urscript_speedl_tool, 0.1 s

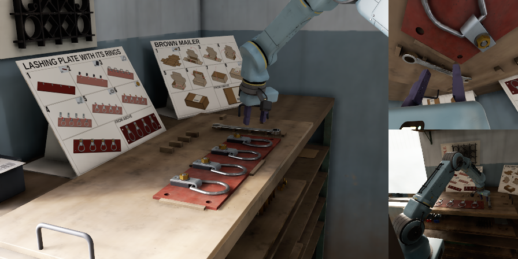R 148 300 1189, -9 97 20, -88 1 -47, 46. Base. Camera 1187, 0 26 96, 100 2 0

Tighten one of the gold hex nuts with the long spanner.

speedl(in_tool([0.008, -0.058, 0.002, -0.42, -0.19, -1.48]), a=5)
rq_move(91)
set_base([0.000, 0.000, 0.00])
